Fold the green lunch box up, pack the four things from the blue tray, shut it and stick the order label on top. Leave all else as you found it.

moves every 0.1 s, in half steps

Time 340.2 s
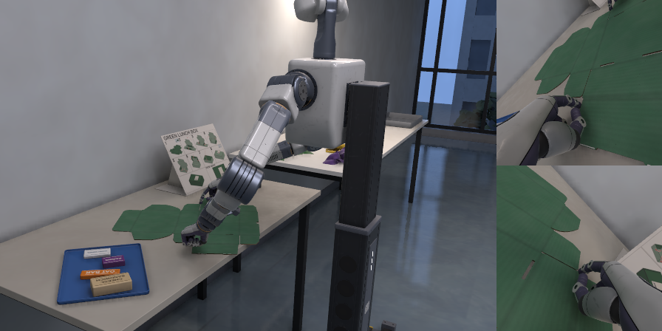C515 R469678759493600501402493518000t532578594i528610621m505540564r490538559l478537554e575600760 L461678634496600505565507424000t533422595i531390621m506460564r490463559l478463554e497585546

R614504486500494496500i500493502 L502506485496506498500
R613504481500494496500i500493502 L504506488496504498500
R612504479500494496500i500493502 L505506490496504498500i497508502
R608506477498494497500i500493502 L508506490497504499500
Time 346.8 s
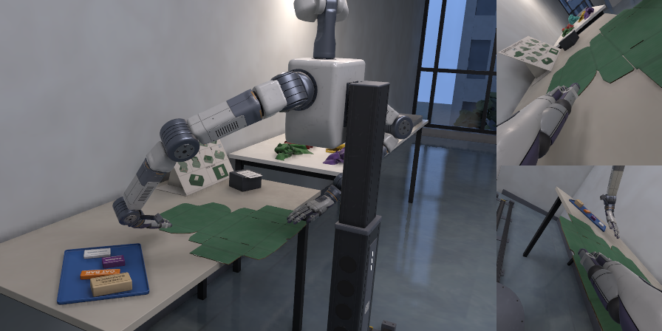C515 R567678691478597490412476458029t556604575i527643597m504654602r482644598l461622587e652581734 L422676646506598520470521407029t555396574i527357597m505347602r483356597l460377585e453571592

R498562501l499502498 L503552505
R498566501 L503550505
R498560501 L503534505
R498550501l500501498 L505516508
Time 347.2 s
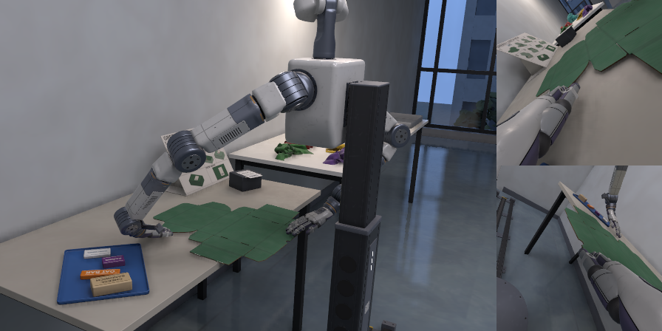C515 R567690691478597490413475458030t556604575i527643597m504654601r482646597l460623585e649588728 L422684647507598520470521407029t555396574i527357597m505347602r483356597l460377585e457581599

R499540503r500500499l500500499 L512508519502500499500
R498528501r500499501l500499500 L522508538506500499500
R500516500 L535510563512500497500
Rm500499501l500500501 L546508582516500495500
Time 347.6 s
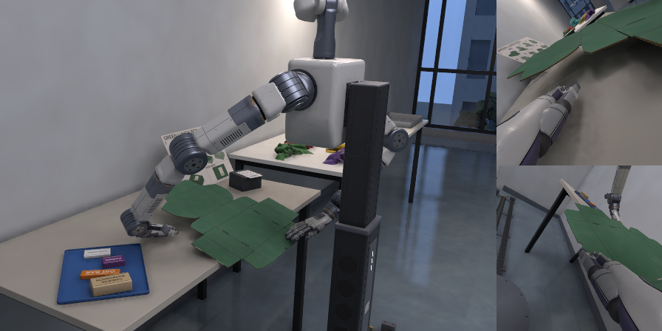C515 R567695691477597490413475458030t556604575i527643597m504654601r482646596l460623585e647592725 L427686656508596526471527408029t555396574i527357597m505347602r483356597l460377585e458583601

L550508587519500493500
R501498502r500497503 L546504582522500493500
R500496500 L543502572522500493500
R500486500r500497503l500500499 L535500556517500494500
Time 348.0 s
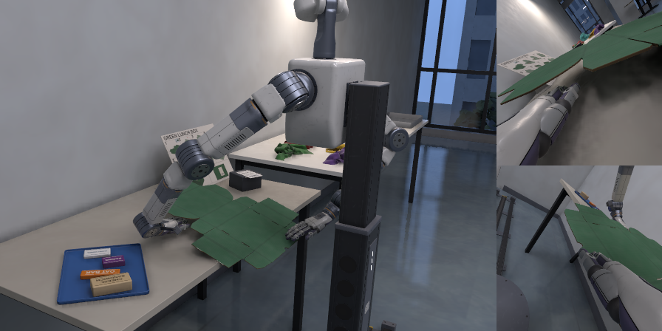C515 R567694691477597490413475458029t556604575i527643597m504653602r482645597l460623585e647591725 L437687672513591539472541413029t555396574i527357597m505347602r483356597l460377585e462589607

R500472500r500498503 L520500532511500498500
R498456501r500498503l500500499 L508500514504500500500
R492446503r500499501l500500501
R473446505500506500500r500501499l500500501
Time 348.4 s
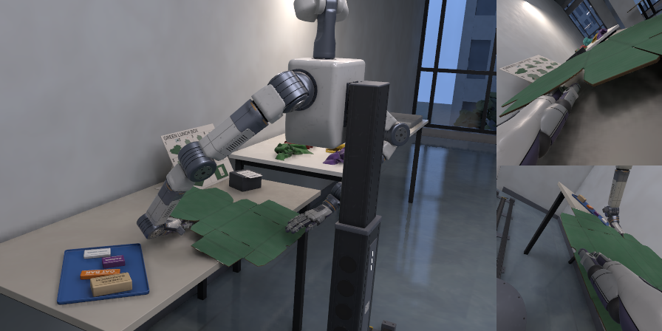C515 R566687691478597490412476458029t556604575i527643597m504653602r483643600l460623584e649587730 L439687676513590541473544414029t555396574i527357597m505347602r483356597l460377585e464591609

R448454507500514500500r500502498
R420470505500522500500
R401484500499528503500
R390494498499532503500e460560459
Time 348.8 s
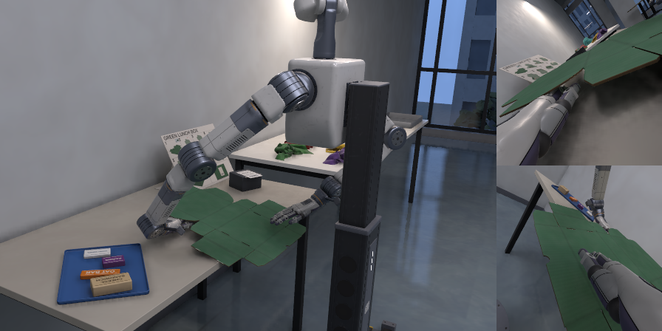C515 R549680692476597493407475473029t556604575i527643597m504653602r482645598l460623586e646591730 L439687676513590541473543414029t555396574i527357597m505347602r483356597l460377585e464591609

R389500496499532503500e453564451
R406510497499526503500e455558448
R439528496498518501500
R468542499500510500500
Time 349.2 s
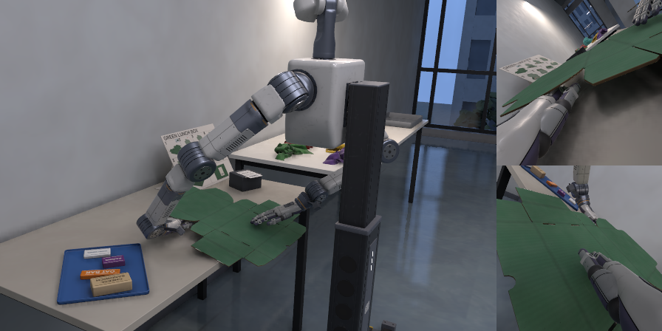C515 R533684692475597497404474489029t556604575i527643597m504653602r482645598l460623586e637602720 L438687675513590541473543414029t555396574i527357597m505347602r483356597l460377585e463591609

R488550500 L500498500
R498546501r500501499
R503540501r500500499 Li500501502
R504532500
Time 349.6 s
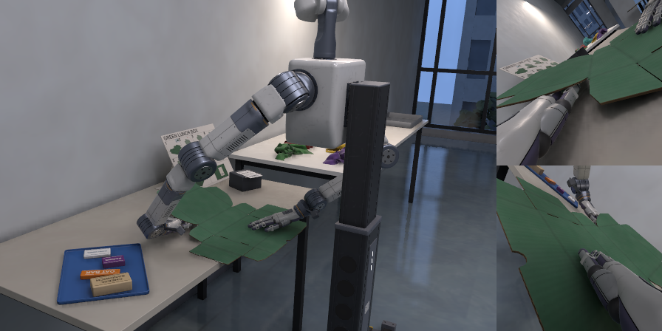C515 R532690692471596497405471489033t556604575i527646593m504658596r482648593l460623586e635605712 L439687675513590541473543414029t555396574i527358598m505347602r483356597l460377585e464591609

R504524500r500498503l501497503 Li500499500
Ri500497504m501495506r500496504l500499500 Li500499499
Rm501494507l501497503 Li500499498
Ri500496505m501494508l500501498
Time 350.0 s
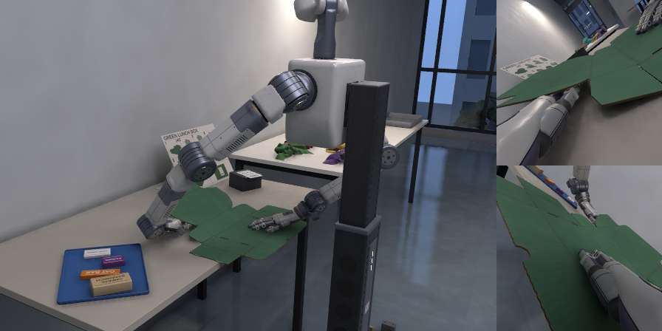C515 R532691692470595497405470489033t556604575i527647592m504658596r482648593l460622586e635605709 L439687675513590541472543414029t556397576i527358599m505347602r483356597l460377585e464591609

Ri500495506r500496504l500501498 L501496502t500499498
Ri500495507m501492509r500494507l500501498 L509486506505500497500
Ri501494507m501490512r501493508l500500498 L518470510507502496500i500497496
Ri501494507m502489512r501492509l500500498 L528446504508502497500t500498498i500497495
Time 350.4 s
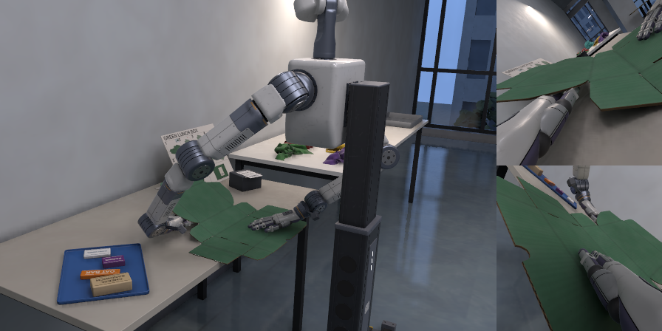C515 R531690692469595497405469490033t556604575i527646594m504657597r482647594l460622586e635605709 L441683676514589544472546416029t554396575i526359600m505347602r483356597l460377585e462589606

Rl500500497 L535424492506500499500t500498497e459430415
Ri500493508m502489512r501492508l499501496 L548414475501500497500t501499497
Ri500492508r501492509 L559414463495502496500t502499497
R507520500i500492508m501489512l500501500 L576428452487506494500t504500498
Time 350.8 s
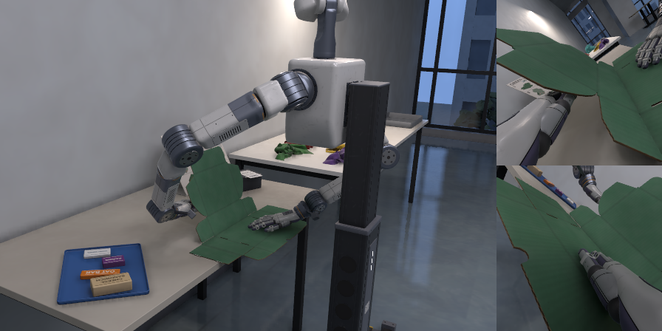C515 R531690691469595497406468490031t556604575i527645595m504656599r482646596l460623583e635605709 L450667671515589543473545415027t553395574i526358599m505347602r483356597l460377585e455574588

Ri500492508m501488513r500492509l500501500 L585442447482508490500t505501498
Rm501487513r500493507l500500502 L591462441477510486500
Ri500492508r500493508l500499502 L589480439475510483500t505501499
Ri500493508m501487513 L588502440472512478500t504501500
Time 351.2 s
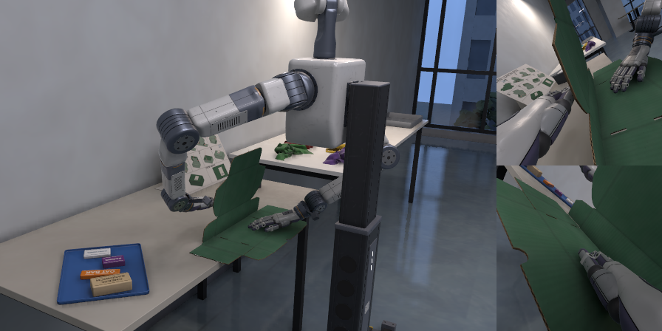C515 R531690691468595497406468490030t556604575i527644596m504655600r482645597l460623585e635605709 L469661659526593527472534410027t554395572i526358599m505347602r483356597l460377585e453561577

L583518444471512476500t504502501e491482508
Ri500493508m502487514 L572532453468510475500t504502500e494506518
Ri500492509m502486514 L563542458468510475500t504502500e499522522
L548550468468508475500t504502501e497530537
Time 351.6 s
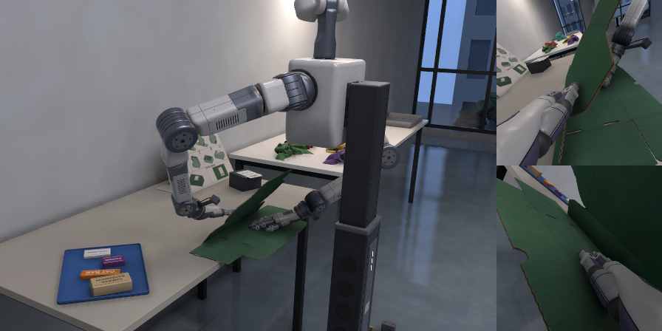C515 R531690692468595497406468490030t556604575i527644596m504655600r482645597l460623585e635605709 L482666650541591508470521407028t556395572i526358599m505347602r483356597l460377585e452561580

Rm501487513 L531550478469506477500t503502502e496532547
Ri500493507m501486514 L513538490475504483500t501501502i500499498e496524543
Ri500493508 L502522496482504490500t497499501e495512534
Ri500493507 L499510498490502499500i498504504m499501502e497502511
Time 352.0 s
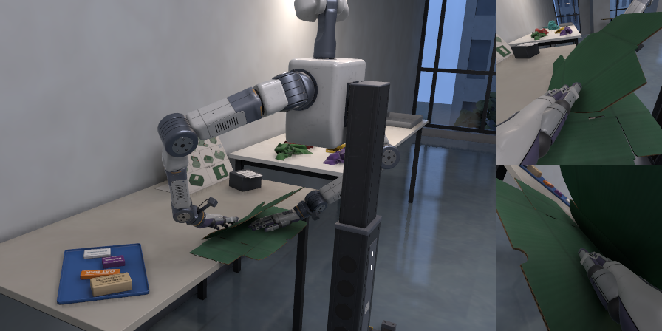C515 R531690691468595497406468490030t556604575i527644597m504654601r482645597l460623585e635605709 L486672646553585493470511405033t558397574i530355595m506344598r483356597l460377585e452566586

Ri500492508 L497500502498500508500i496504504m498501502e501496490
Ri499489511m502486513 L490486506508498516500t501500500i495504504m498502503
Ri500494506 L480470513518498524500t501500500i495504504m498504505
Ri500494505 L459458525522496528500t499500500i497501499m500502503
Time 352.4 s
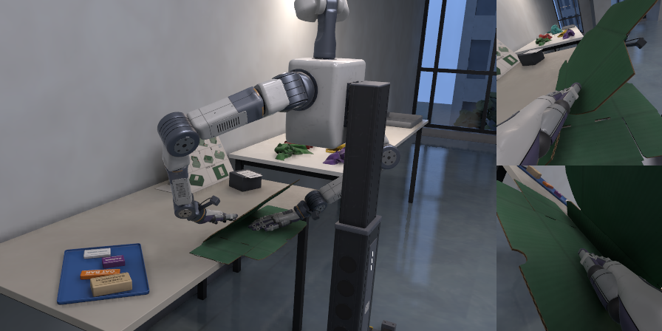C515 R531690691467594496406467490029t556604575i527642599m504653602r482644599l460623585e635605709 L484668648543590501470516406029t557397575i525359601m504347602r483356597l460377585e453564581

Ri500495504m501487512 L442454539524494527500t498499500m500501501
Ri500495504 L425462549525494525500i501498496
Ri500495503r501495505 L417478552524494523500i502498499
Rm502487512 L412494543521492522500t501500500i501500501
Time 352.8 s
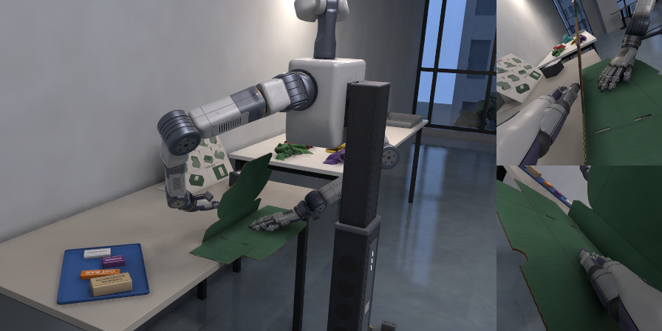C515 R531690691468595496406468490029t556604575i527643597m504654601r482644598l460623585e635605709 L468662658527594518470526408029t555396574i526356596m504347602r483356597l460377585e454562575

Ri500495503r501495505 L410504530517492520500i501500501
R510522501i500494504 L412506491512492516500t499500500
R510516501i499495504 L414506453508492514500
R510498501m501485514 L416504423506492513500t501500500
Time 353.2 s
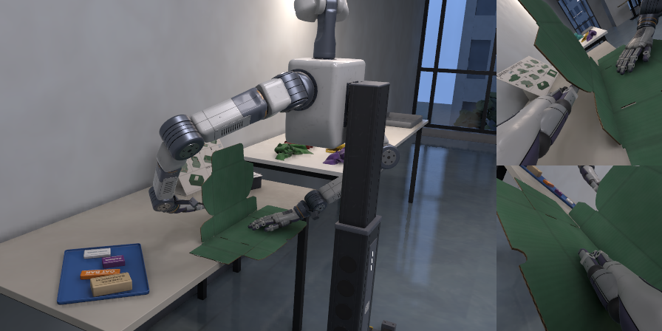C515 R531690692468595497406468490029t556604575i527642596m505654601r483645597l460623585e635605709 L453662656517595526472530409029t554396574i527356597m504347602r483356597l460377585e457565573

R509478499i499497504m501485514r500495505 L423502414505494511500t501500500
R506462501501496487500i499496504 L444500410503492508500i500500499
R499452503501492490500i500500502m500490509r499500500 L474500410501490506500
R490454506504480491500i500502499m500496504r499504496 L520498407500490504500t501501500
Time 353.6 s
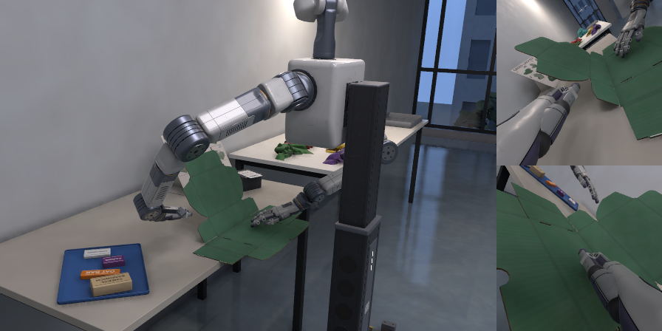C515 R532682692474597497404474486021t556604575i526639601m506640614r483641602l460623585e636603720 L441663636509595530476531408029t556396574i527357597m504347602r483356597l460377585e461563563

R484460508505470490500i500503498m499507495 L561496405499488503500
R480468513506462487500i500503497m499511490r500503497 L585496402500488500500t500500501
R477470512506460487500i500503498m499510489 L590496406500488500500
R472470513506460487500i500502498r500501499 L593500416502486499500t499499500i500500501
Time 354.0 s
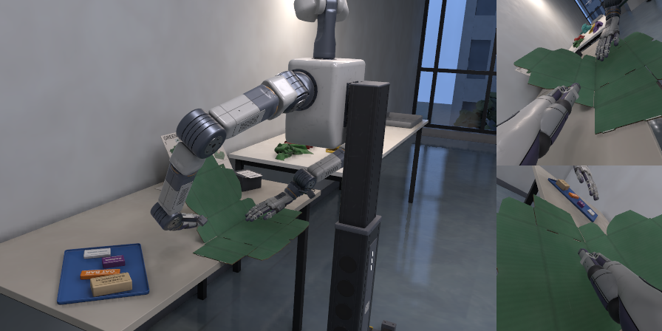C515 R527675694483598496409483461028t556604575i526644597m505651604r482645598l460623585e622601747 L457662617505595530483531406030t556396575i527356596m504347602r483356597l460377585e472556547

R469470510504460488500m500503497 L598504434504486500500
R464470511505458490500 L612514468507482500500
R461470510505458490500 L625520504510480501500t501500500
R459470507504460488500 L635526527513478501500e518534496
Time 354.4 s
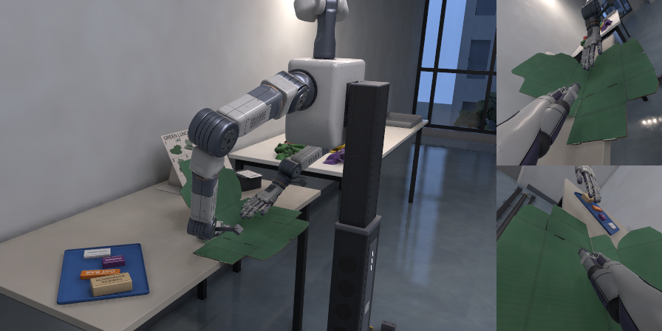C515 R521669696491600497423492437029t556604575i526643597m505653602r482645598l460623585e601594765 L480664613501593536495536407030t557396574i527356597m504347602r483356597l460377585e480554540

R455470504504460488500 L634528534514478500500i500500499e520552502
R456470501505462490500 L635528538514478500500t499500500
R458472500505466490500 L637528537514478503500i500500499
R473482498503478493500 L637528537514478503500t499500500
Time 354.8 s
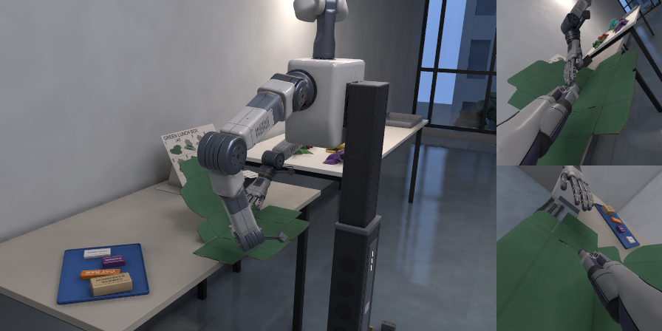C515 R513664697499600500440500420029t556604575i526643597m505653602r482645598l460623585e579586774 L507670621494589545509545411029t556396574i527357596m504347602r483356597l460377585e486567541

R485490498501488497500 L636528540514478503500
L632526542514478503500
L632526542513478501500
L609520535512480500500e577578529
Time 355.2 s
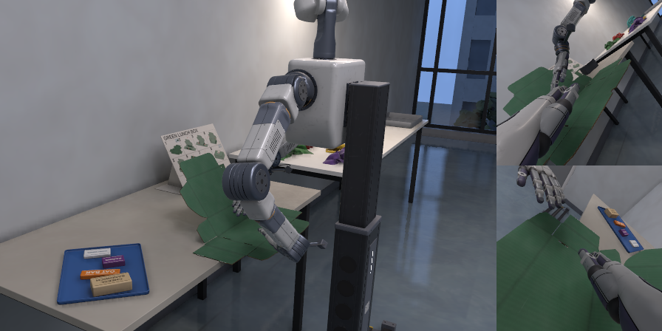C515 R512663697500600500443500418029t556604575i526643597m505653602r482645598l460623585e575584775 L533675630486585551522553418029t555396574i527357596m504347602r483356597l460377585e501586544

L584516528509486499500e562560527
L545510515506492501500e534532517
L518504506
L503500501500500500500
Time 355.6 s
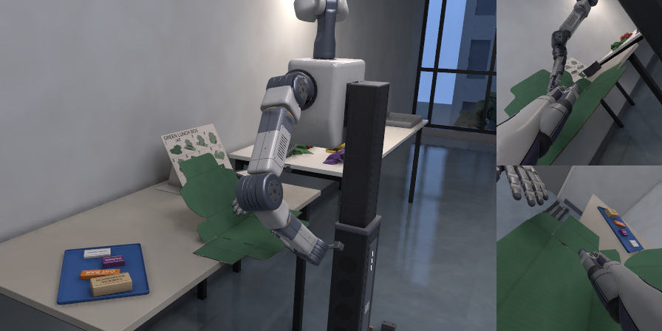C515 R512663697500600500443500418029t556604575i526643597m505653602r482645598l460623585e575584775 L541676632482583553526556421029t555396574i527357596m504347602r483356597l460377585e510594548

hold
hold
Lt500500501i500501502
Lt501505506i501504505m500516513r500506507l500501501
Lt497511513i502517515m501572523r502545524l501516513
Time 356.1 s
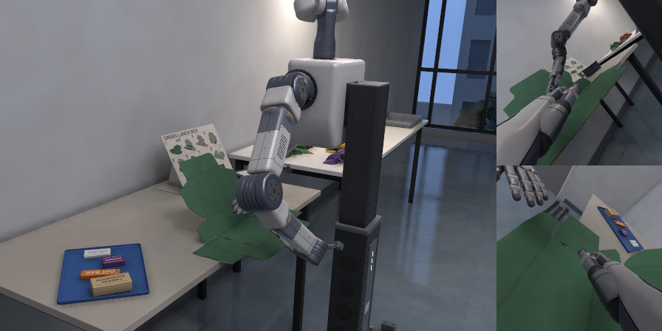C515 R512663697500600500443500418029t556604575i526643597m505653602r482645598l460623585e575584775 L541676632483583553526556421029t556397575i527357597m504348603r483356597l460377585e509594548

Lt489517516i502528521m501606488r506593506l510561516
Lt479518512m501586445r507595458l516582484
Lt482513508m501537443r505554439l514561455
Lt489508503i500508504l509522457
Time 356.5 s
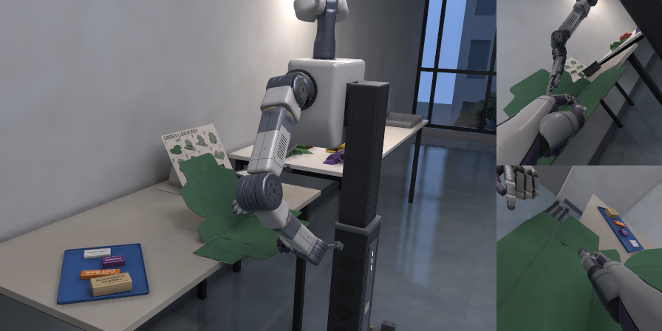C515 R512663697500600500443500418029t556604575i526643597m505653602r482645598l460623585e575584775 L541676632483583553526556421000t536417594i529385619m505460572r490464573l475462575e509594548

Lt496503501m500499492r500499487l503501483
Lt500503500r500499496l501499495
Rt502499501i500499502 Lr500500498l500499497
Rt517484510i499492510m500495505r500498502 Lr500500499l500500498
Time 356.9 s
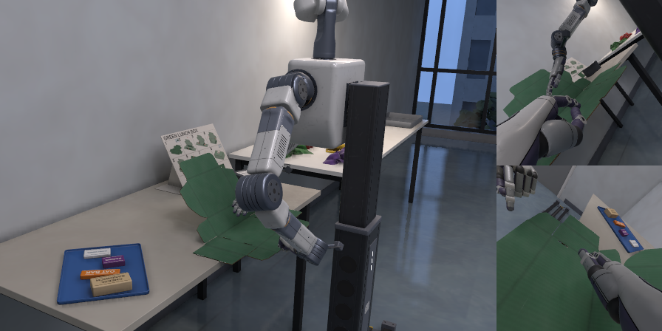C515 R512663697500600500443500418030t556603575i526644597m505653602r482645598l460623585e575584775 L541676632483583553526556421000t533421595i529390622m505459564r490462559l478463556e509594548

Rt522456528i497482517m500483514r502490509l502498503 Ll500500499
Rt502427543i496473521m499469519r503482515l505492509
Rt461412540i496475516m499467515r504475517l509486514
Rt441427521i498482509m500472508r503473514l509485513
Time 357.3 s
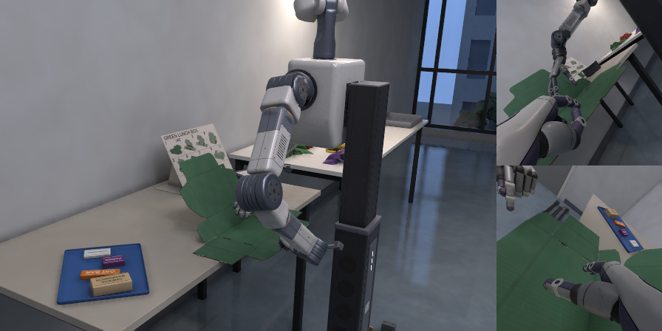C515 R512663697500600500443500418073t563531619i522616619m504622622r485626613l465615594e575584775 L541676632483583553526556421000t533422595i529390622m505459564r490462559l478463555e509594548

Rt458461505i499489505l506491507
Rt482481497r501490504l503495503
Rt491492498
hold
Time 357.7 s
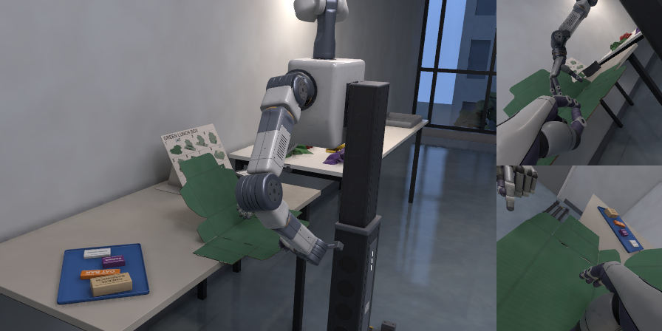C515 R512663697500600500443500418096t519489624i521606624m504607625r487607622l471604602e575584775 L541676632483583553526556421000t533422595i529390622m505459564r490462559l478463555e509594548

R499502498t496508500i500490501m500488500r500489500l501493504 L505504508
R497508495500498500500t499510501i500488501m500487500r500488500l501492505 L516514525503500501500
R494514490500496500500t500509501i500494500m500488500r500489500 L530528547507498503500
R490520485500496500500t500506501i500496500r500496500l501495502 L541544566512498504500
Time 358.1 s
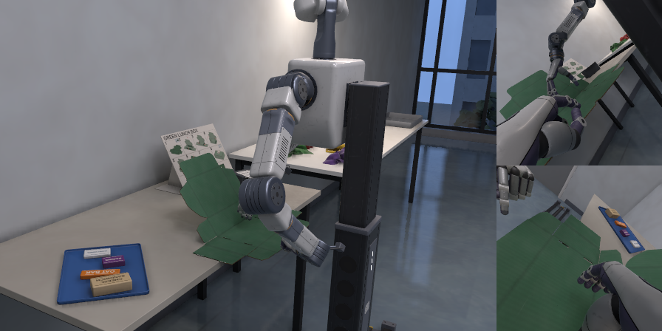C515 R512665696500600500444500417082t515497624i521595625m504594625r487595622l472597606e573585774 L544679637482582555526558422000t533422595i529390622m505459564r490462559l478463555e513598551

R489526483500494500500t500509501i500497500m500498500r500498500 L542564571512498504500
R488528481500494500500t500503500 L525582560512500504500
R488528484500494500500t500506500i500497500m500498500 L498580546512500504500
R489528483500496500500t500498499i500499500m500500501l499503499 L466556540508500502500e503534564
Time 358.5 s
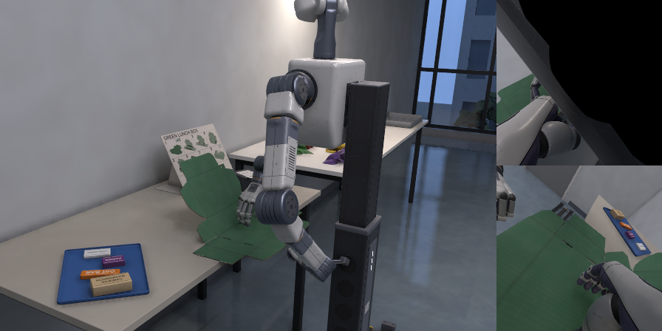C515 R509670692500600500447500415072t515504625i521591625m504592625r487593622l474591609e569588771 L549693649479575562524566429000t533422595i529390622m505459564r490462559l478463555e523611567

R493528488 L451526535503500501500e478516537
R496528493500498500500i500501500m500501500 L451508528
R497526499 L467502518
R498520501
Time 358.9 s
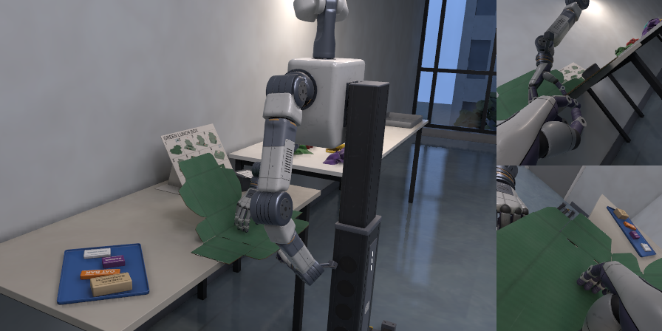C515 R508675691499600500448500414074t515502624i521591625m504591625r487593622l473593608e566590768 L540696655479574563524567430000t533422595i529390622m505459564r490462559l478463555e519613572

R500520504 L493496504
R495520510t500501501 L497488502l501500499
R491520513m500502501 L497470502
Rt499501501 L495446503
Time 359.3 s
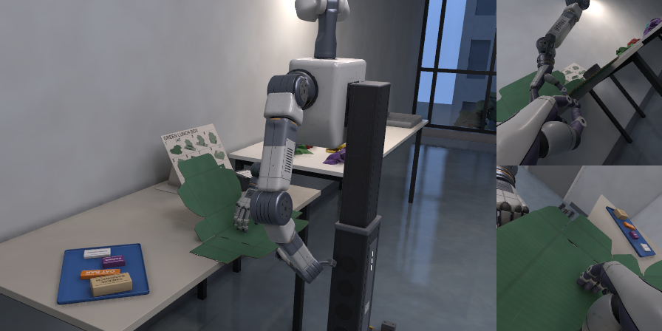C515 R507675691499600500448500414075t517501624i521591625m505590625r487593622l473593608e565589768 L540694655478574563524567430000t533422595i529391622m505459564r490462559l479463554e518612570

R499520510m499503501 L490428504493500497500l500499500
R501520509t496502500i499501500 L481418507484500493500i500498499
Rm498504501 L469416515476500492500e462452439
Rt495502500 L456424520469500489500i499496498
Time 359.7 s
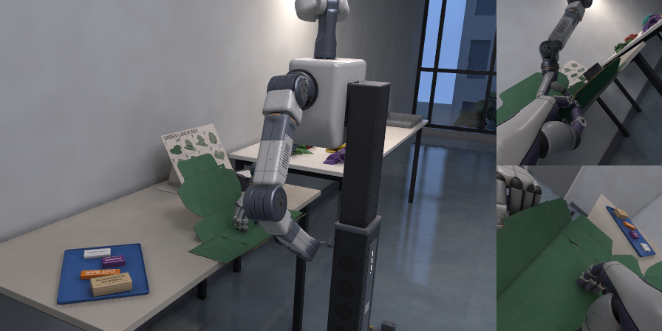C515 R507675691500600500448500414075t517501624i521591625m505590625r487593622l473593608e565589768 L537679656481581555526558423000t533422595i529394623m505459564r490462559l478462554e513604559

Rm499504502 L449434525467500488500i499495498l500501500
Rt496502500i500501500m499504502 L445448529465500486500i499493497
L445462532465500486500
Rm500505502 L441478534465498486500i499490497
